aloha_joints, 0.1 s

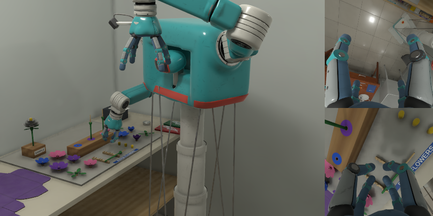R joints -30 29 -16 124 -3 -88 -78, 175 -407 898, 10 -35 -93, -13 92 -36, 26, tips 0 -19 123, 20 0 123, 0 20 123, -20 0 123. L joints 89 72 -55 99 -71 111 -38, 424 313 1393, 0 0 -100, 0 -100 0, 126, tips 0 73 123, 73 0 123, 0 -73 123, -73 0 123. Torso joints 672. Base. Camera 1009 1225 1590, -55 -78 -29, -82 57 0
[1.558, 1.263, -0.954, 1.732, -1.244, 1.943, -0.666, 1.00, 0.000, 0.073, 0.123, 0.073, 0.000, 0.123, 0.000, -0.073, 0.123, -0.073, 0.000, 0.123, -0.527, 0.506, -0.272, 2.172, -0.058, -1.535, -1.365, 0.21, 0.000, -0.019, 0.123, 0.020, 0.000, 0.123, 0.000, 0.020, 0.123, -0.020, 0.000, 0.123, 0.672, 0.000, 0.000, 0.000]

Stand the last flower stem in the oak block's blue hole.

[1.558, 1.263, -0.954, 1.733, -1.244, 1.943, -0.666, 1.00, 0.000, 0.073, 0.123, 0.073, 0.000, 0.123, 0.000, -0.073, 0.123, -0.073, 0.000, 0.123, -0.554, 0.467, -0.214, 2.175, 0.027, -1.486, -1.317, 0.21, 0.000, -0.019, 0.123, 0.020, 0.000, 0.123, 0.000, 0.020, 0.123, -0.020, 0.000, 0.123, 0.672, 0.000, 0.000, 0.000]
